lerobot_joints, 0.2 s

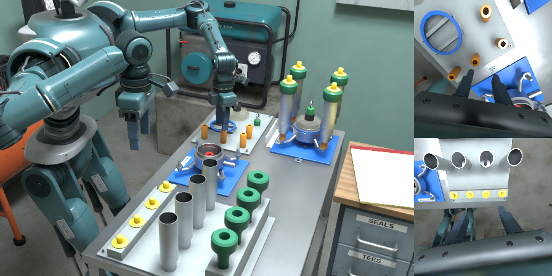R joints 111 78 -85 117 -74 110 -137, 347 -354 273, 1 1 -100, -2 -100 -1, 62. L joints 97 28 -107 95 95 -75 98, 470 99 87, 1 0 -100, 53 -85 1, 38. Torso joints 451. Base. Camera 650 -1209 783, -15 86 -49, 98 18 2
{"right_j1.pos": 111.1, "right_j2.pos": 78.3, "right_j3.pos": -84.7, "right_j4.pos": 117.3, "right_j5.pos": -73.6, "right_j6.pos": 110.2, "right_j7.pos": -136.8, "right_grip.pos": 56, "left_j1.pos": 97.2, "left_j2.pos": 27.9, "left_j3.pos": -107.2, "left_j4.pos": 95.3, "left_j5.pos": 94.9, "left_j6.pos": -75.4, "left_j7.pos": 97.6, "left_grip.pos": 35, "t1.pos": 450.5, "forward.pos": 0.0, "left.pos": 0.0, "turn_left.pos": 0.0}

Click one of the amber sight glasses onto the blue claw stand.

{"right_j1.pos": 111.2, "right_j2.pos": 78.3, "right_j3.pos": -84.7, "right_j4.pos": 117.2, "right_j5.pos": -73.5, "right_j6.pos": 110.4, "right_j7.pos": -136.8, "right_grip.pos": 56, "left_j1.pos": 96.6, "left_j2.pos": 31.1, "left_j3.pos": -108.3, "left_j4.pos": 96.0, "left_j5.pos": 93.8, "left_j6.pos": -74.6, "left_j7.pos": 95.0, "left_grip.pos": 35, "t1.pos": 449.4, "forward.pos": -0.3, "left.pos": -0.1, "turn_left.pos": 0.0}
